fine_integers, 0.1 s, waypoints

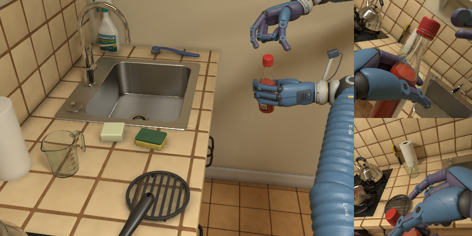R 637 -352 377, 14 84 -53, 97 -22 -8, 41, tips 15 1 143, 15 80 142, 7 35 80, -9 31 70. L 644 -367 257, 68 -70 -21, -72 -70 3, 15, tips 14 -28 146, 23 -63 140, 5 -52 141, -10 -58 137. Camera 754 532 747, 13 -81 -58, -99 -15 0
63676,-35232,37714,-18180,-13823,-9309,4147,1524,116,14293,1485,8037,14233,660,3489,8039,-857,3142,7041,64434,-36711,25653,19575,-8008,15628,1459,1445,-2774,14624,2283,-6298,13997,541,-5168,14104,-1048,-5824,13678

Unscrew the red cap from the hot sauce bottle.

63730,-34096,37001,-18236,-13909,-9294,3520,1424,616,14393,1485,7537,14233,668,3434,7909,-903,3159,7049,64418,-36711,25684,19597,-8029,15613,0,1721,-5986,14070,2128,-4797,13596,527,-4220,13729,-1015,-5231,13477
